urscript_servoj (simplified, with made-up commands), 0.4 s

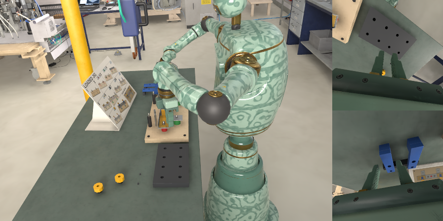R joints 98 79 -124 98 -123 38 -157, 480 -486 922, 50 0 -87, -1 100 -1, 40. L joints 108 71 -97 135 -119 110 -131, 330 278 1084, 0 -1 -100, -34 94 -1, 18. Torso joints 382. Base. Camera 230 1224 1693, 10 -86 -50, -99 -7 -8
right: servoj([1.7188, 1.3814, -2.1677, 1.7162, -2.1433, 0.6574, -2.7379])
right: rq_move(163)
left: servoj([1.8785, 1.2356, -1.6948, 2.3605, -2.0738, 1.9112, -2.2923])
left: rq_move(212)
set_torso([0.382])
set_base([0.000, 0.000, 0.0000])

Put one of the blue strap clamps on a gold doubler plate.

right: servoj([1.6197, 1.2779, -2.1639, 1.5939, -2.1064, 0.5363, -2.6716])
set_base([0.000, 0.000, -0.0003])
